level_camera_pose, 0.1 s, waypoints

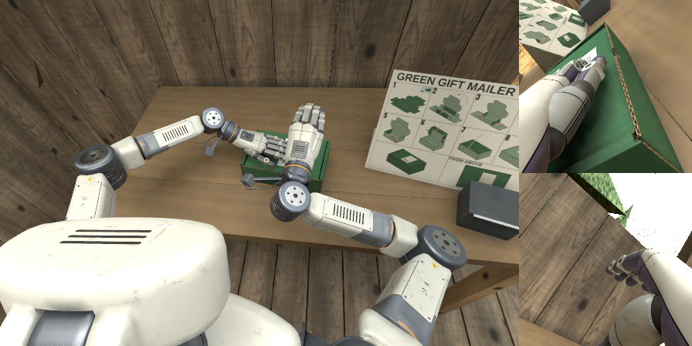R 61 503 506, 24 53 82, 15 -85 51, 96, tips 15 -12 123, 21 106 124, 4 106 126, -13 107 121, -27 102 104. L -54 703 566, 27 96 -6, -93 28 24, 32, tips 55 -104 74, 26 -145 95, 4 -157 98, -18 -147 95, -40 -123 85. Base. Camera 1533, -8 80 60, 100 10 0
R515626376524553582515415551096t500500500i500500500m500500500r500500500l500500500 L486676391527596494407528524032t500500500i500500500m500500500r500500500l500500500 B500500500

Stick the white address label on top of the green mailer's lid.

R515626377524552582515415550096r500499501l500502499 L487678391526596493407527524029i500502502m500504506r500503503l499500500
